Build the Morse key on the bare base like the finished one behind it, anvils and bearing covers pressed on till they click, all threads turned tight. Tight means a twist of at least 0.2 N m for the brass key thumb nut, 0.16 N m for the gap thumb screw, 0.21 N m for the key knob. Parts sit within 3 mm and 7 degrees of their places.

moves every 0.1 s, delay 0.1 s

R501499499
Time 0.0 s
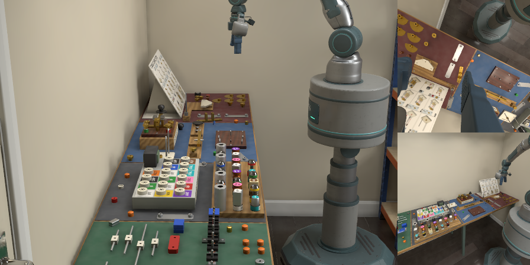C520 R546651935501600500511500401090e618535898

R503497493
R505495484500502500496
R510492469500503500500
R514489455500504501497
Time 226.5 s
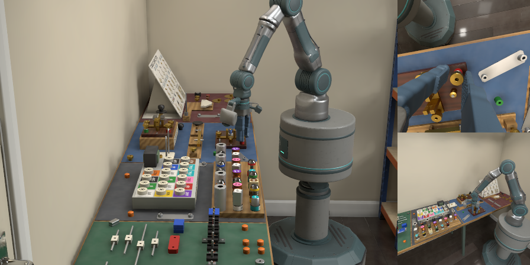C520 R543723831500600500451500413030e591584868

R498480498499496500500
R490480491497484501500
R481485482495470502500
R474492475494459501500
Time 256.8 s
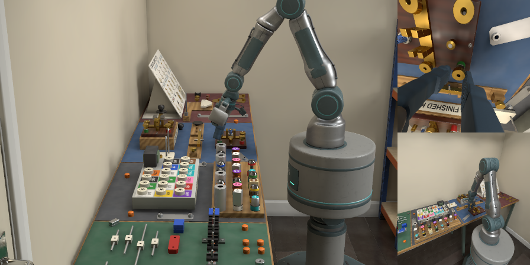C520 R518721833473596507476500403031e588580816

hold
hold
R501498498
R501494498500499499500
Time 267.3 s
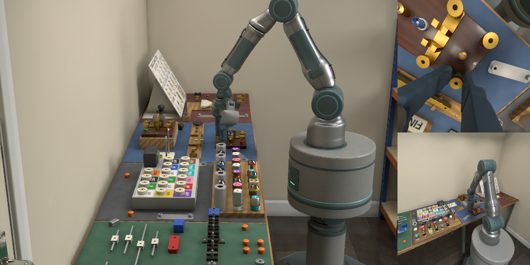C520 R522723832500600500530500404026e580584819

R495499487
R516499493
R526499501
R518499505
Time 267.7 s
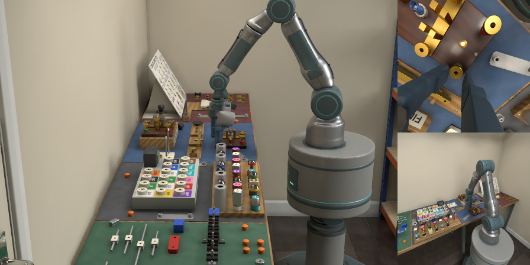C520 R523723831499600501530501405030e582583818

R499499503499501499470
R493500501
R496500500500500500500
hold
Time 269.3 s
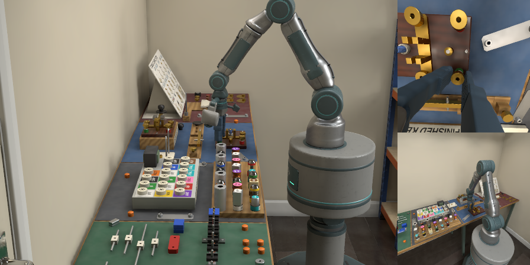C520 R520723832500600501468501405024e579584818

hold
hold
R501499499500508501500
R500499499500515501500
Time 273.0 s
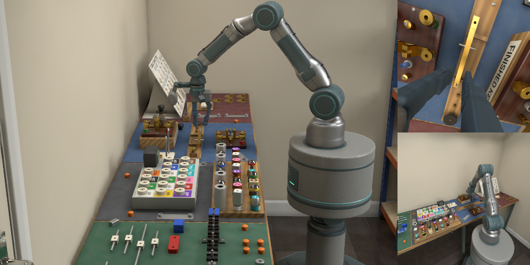C520 R498716858501600500400501505022e569593830

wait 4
R501507500
R501516501500500501497
R501523501
R500523501
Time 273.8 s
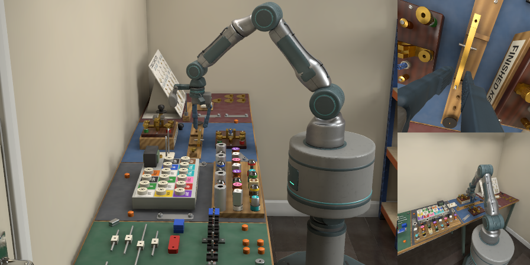C520 R498721858500600500400500505022e566595831

R500521500
R501516500
R503508499
R504501499
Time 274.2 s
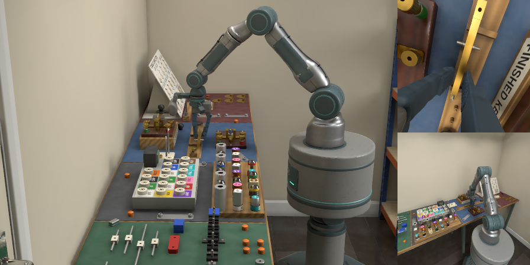C520 R498729859500600500400500505019e563598833

R503498499500499500497
hold
hold
R501499500500500501484
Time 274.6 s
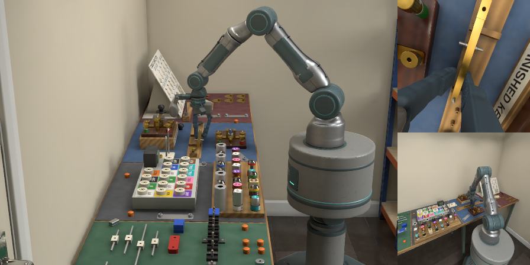C520 R499729859500600500400500504016e563598833

hold
hold
hold
hold
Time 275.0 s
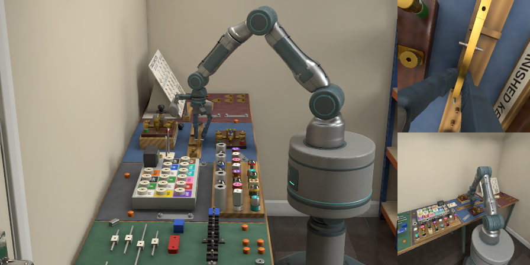C520 R499729859499600500400499504012e563598833

hold
R502488500
R506477501
R522468505
R540467510
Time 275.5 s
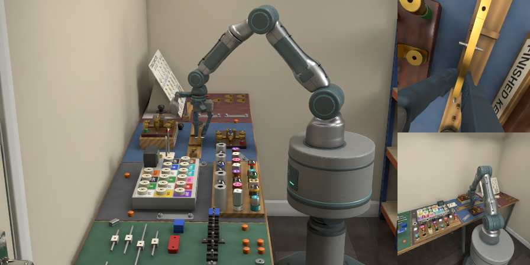C520 R501724859499600500400499504012e569593832

R555471515
R560478516500501499500
R556488515
R547497512
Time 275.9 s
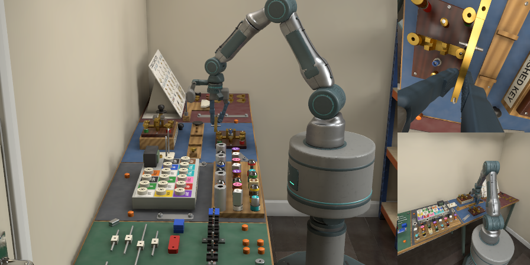C520 R520714864498600500400498504012e583585831

R529508508
R512514503
R502510500
hold
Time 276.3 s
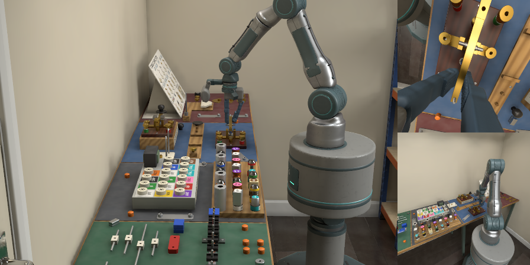C520 R533718868500600500400500505012e588583832

R501498499
hold
hold
R501498499
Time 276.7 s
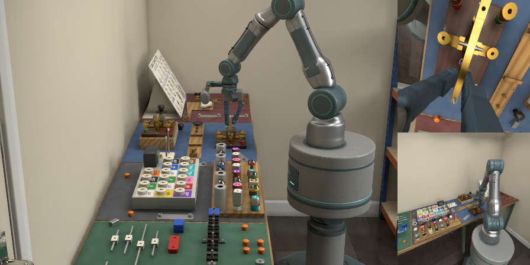C520 R533718868500600500400500505012e588583832

R502499499
R502501500499499500500
R502503501
R501504500
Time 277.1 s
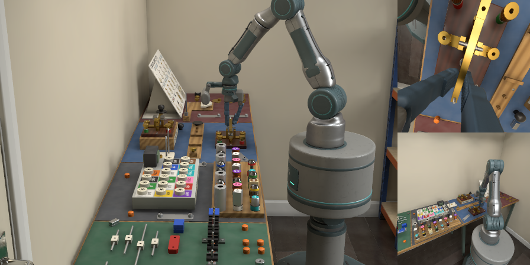C520 R533719868500600500400500504012e588583833

R501504499
R501504499
R501504499
R501504500
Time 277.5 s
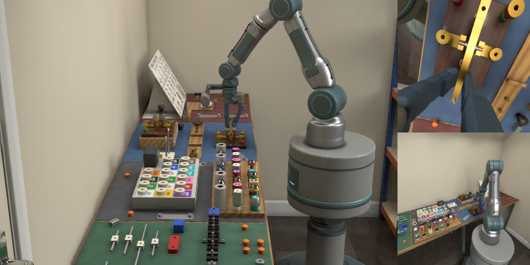C520 R533721868500600499400500504012e586584834

R501504501
R501503501
hold
hold
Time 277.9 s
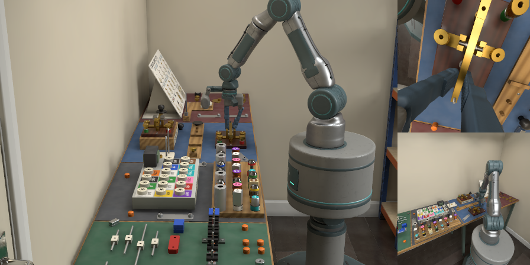C520 R533723868500600499400500504012e585585835

hold
R501498499500500500500
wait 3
R501499500500500500510
R501499500500500500506
hold
hold
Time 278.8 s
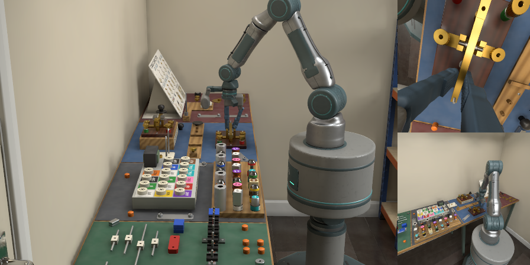C520 R533723868500600499400500505022e585585835

hold
R500498499
R499495500
R499486499501499500500
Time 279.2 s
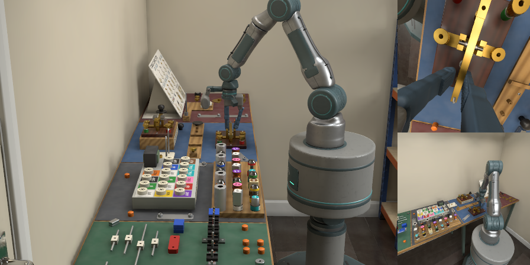C520 R533723868500600499400500505018e585585835

R496477494502497501503
R487470482505493502500
R476470469507488503507
R466475458510483505500
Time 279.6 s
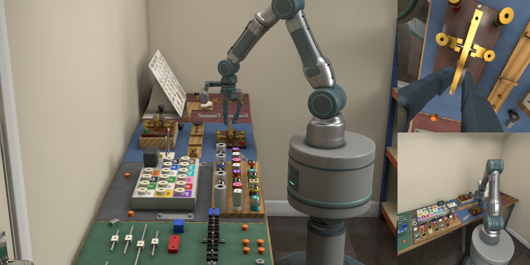C520 R529714864498600504400499497025e590581827

R462480453511481506504
R460481451511480507500
R460481451510479508503
R460480450509479509500
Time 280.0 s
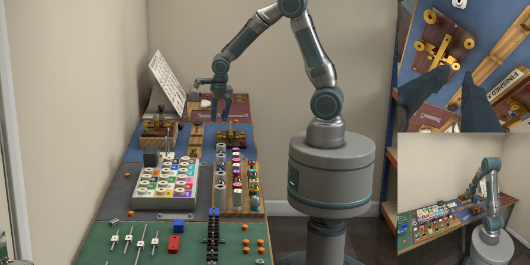C520 R514706847489598517404494473029e591579818

R460481449509479510504
R459481449508478511500
R460481451507479511503
R463482456506481510500
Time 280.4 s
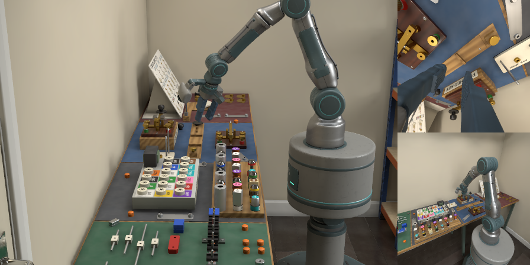C520 R495698824467591524421488440039e590579807

R469486462504483509500
R478490473502488507500
R488493484501493504500
R495496493501497502500
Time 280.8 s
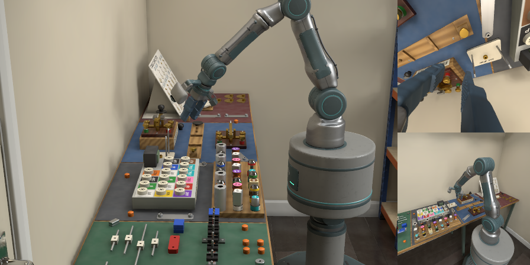C520 R483693810454586522436484425039e589579804

R499498499500499501500
R501499501
hold
hold
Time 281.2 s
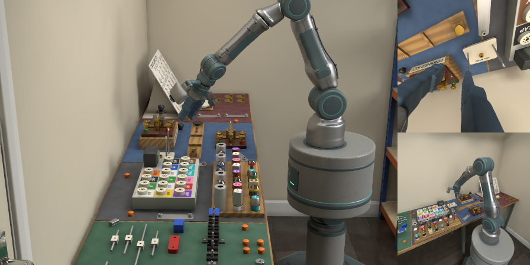C520 R482692808452585521438484423039e589579804

hold
R501499501
R500499502
hold
R501499500
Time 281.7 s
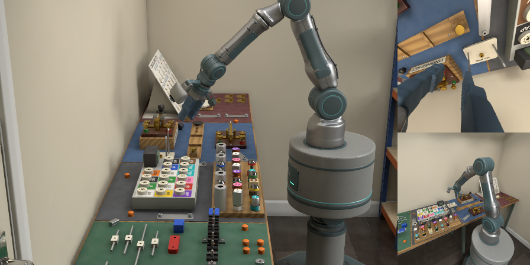C520 R482692809452585521438484423039e589579804

hold
hold
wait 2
B500504500
B502512500
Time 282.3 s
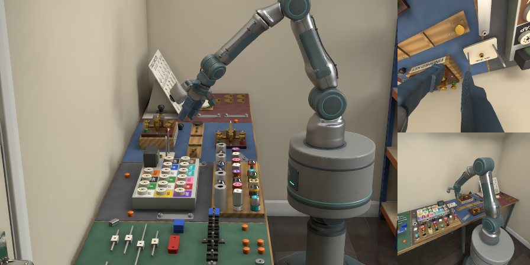C520 R482692809452585520438484423039e589579803

B503523500
B505534500
B506544500
B508552500
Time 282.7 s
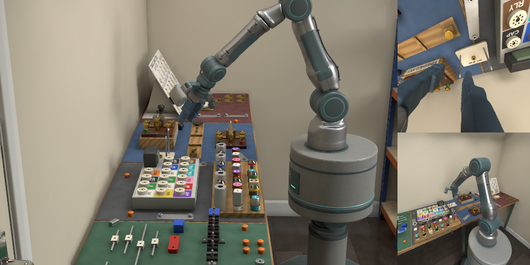C520 R481692795452585520438483423039e589579790

B508559500
B509564500
B509567501
B510568501
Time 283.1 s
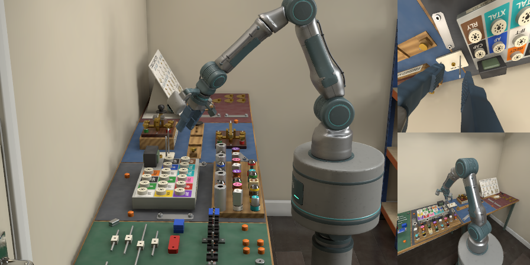C520 R481692769452585520438484423039e588579764

B510568500
B510566500
B508562500
B507556500
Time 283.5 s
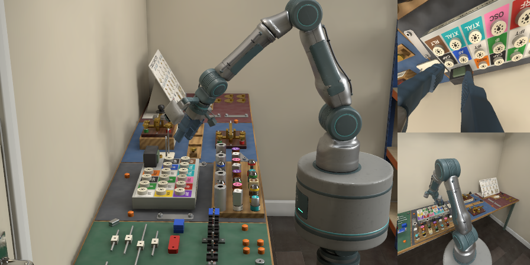C520 R480692740452585521438484423039e587579736

B507548500
B506538500
B504528500
B502518500
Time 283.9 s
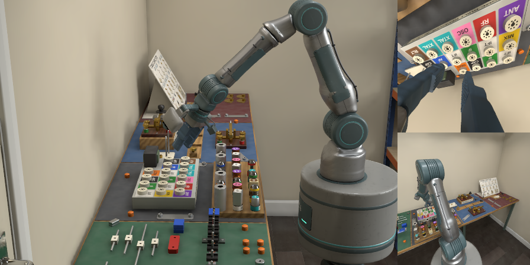C520 R479692723452585521438484423039e587579718

hold
hold
hold
hold
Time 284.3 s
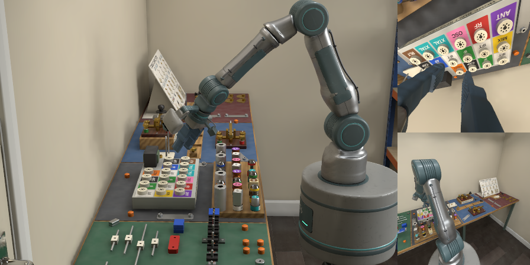C520 R479692722452585521438484423039e587579717

hold
hold
hold
R495499493
R488499483
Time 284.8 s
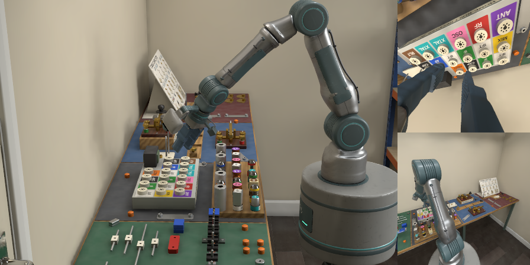C520 R479692721452585521438484423039e587579717

R478499470
R470499460
R465498454
R463498451
